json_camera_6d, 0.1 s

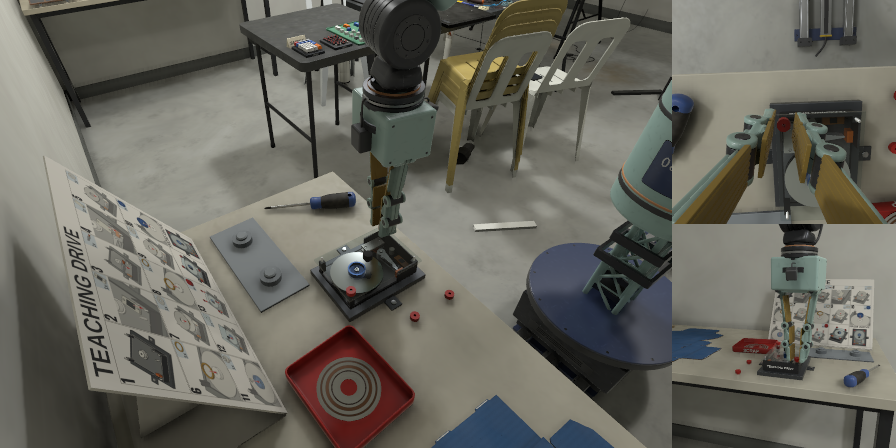R 89 -9 749, 2 73 68, 39 62 -68, 23. Base. Camera 1360, -3 -73 -68
{"arm": {"position": [0.089, -0.009, 0.749], "rotation": [0.920, -0.283, 0.272, 0.392, 0.619, -0.680], "gripper": 0.023}, "base": [0.000, 0.000, 0.000]}

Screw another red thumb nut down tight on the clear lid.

{"arm": {"position": [0.089, -0.009, 0.749], "rotation": [0.722, -0.483, 0.495, 0.691, 0.480, -0.540], "gripper": 0.023}, "base": [0.000, 0.000, 0.000]}
